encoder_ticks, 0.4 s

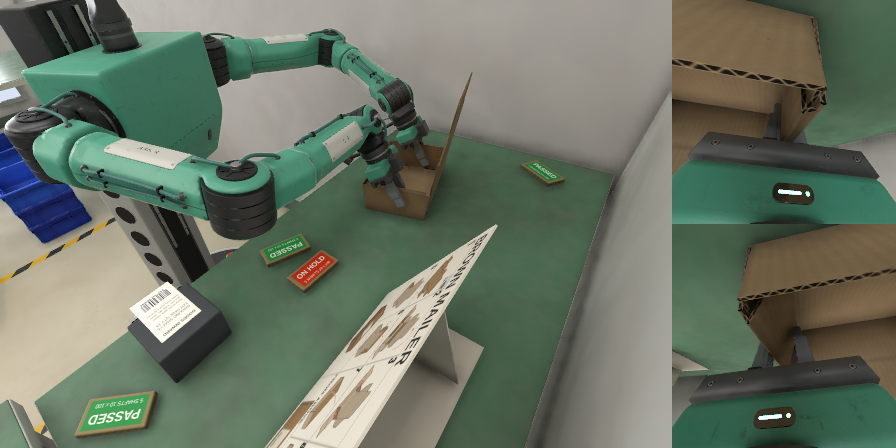R joints 86 8 -95 86 55 -83 88, 670 52 827, 50 -7 -86, 12 99 -1, 27. L joints 83 50 -93 97 62 -60 48, 707 275 807, 49 -6 -87, 12 99 0, 9. Torso joints 520. Base. Camera 741 -626 1339, -26 71 -66, 95 29 -7
3021,2144,968,3025,2677,1108,3054,27,2990,2616,985,3148,2757,1365,2593,9,520,0,0,2048

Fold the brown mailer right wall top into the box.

3023,2145,971,3031,2677,1101,3056,25,2991,2618,986,3153,2756,1363,2594,6,519,0,0,2048
